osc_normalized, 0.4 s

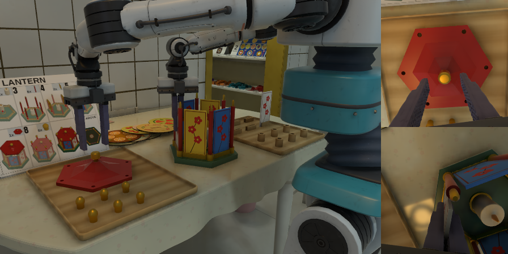R 508 78 104, 0 -1 -100, -56 -83 0, 3. L 561 354 102, 0 0 -100, 0 -100 0, 56. Base. Camera -203 745 391, 67 -69 -28, -71 -70 1

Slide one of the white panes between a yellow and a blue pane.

[0.000, -0.001, -0.069, 0.000, 0.000, 0.000, 0.99, 0.000, 0.000, 0.000, 0.000, 0.000, 0.000, 0.13, 0.000, 0.000, 0.000]
